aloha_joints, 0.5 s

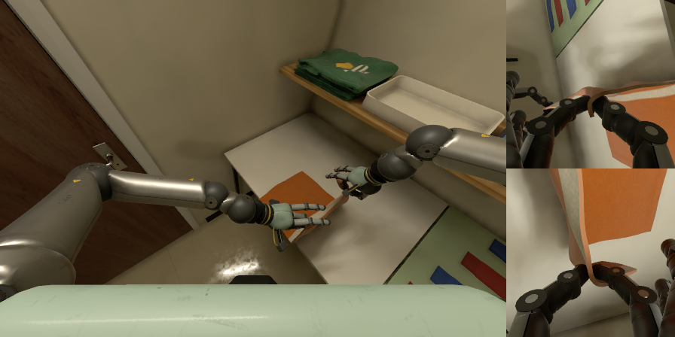R joints 98 74 -110 125 -67 -17 103, 458 -350 983, 27 1 -96, 79 57 23, 0, tips 0 -9 145, 23 78 145, 0 8 147, -23 78 145. L joints 63 29 -100 122 -19 -20 65, 329 -167 984, 2 -84 -54, -5 54 -84, 0, tips 0 11 145, 23 -78 145, 0 -5 148, -23 -78 145. Torso joints 825. Base. Head 0 53. Camera 128 -2 1544, 61 0 -80, 0 -100 0
[1.094, 0.508, -1.750, 2.125, -0.335, -0.349, 1.136, 0.00, 0.000, 0.011, 0.145, 0.023, -0.078, 0.145, 0.000, -0.005, 0.148, -0.023, -0.078, 0.145, 1.703, 1.293, -1.925, 2.188, -1.171, -0.305, 1.806, 0.00, 0.000, -0.009, 0.145, 0.023, 0.078, 0.145, 0.000, 0.008, 0.147, -0.023, 0.078, 0.145, 0.825, 0.000, 0.000, 0.000, 0.000, 0.918]

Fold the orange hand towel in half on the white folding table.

[1.092, 0.505, -1.750, 2.125, -0.335, -0.352, 1.136, 0.00, 0.000, -0.023, 0.123, 0.023, -0.078, 0.145, 0.000, 0.042, 0.107, -0.023, -0.078, 0.145, 1.704, 1.297, -1.924, 2.191, -1.175, -0.306, 1.809, 0.00, 0.000, 0.025, 0.123, 0.023, 0.078, 0.145, 0.000, -0.040, 0.108, -0.023, 0.078, 0.145, 0.825, 0.000, 0.000, 0.000, -0.003, 0.918]
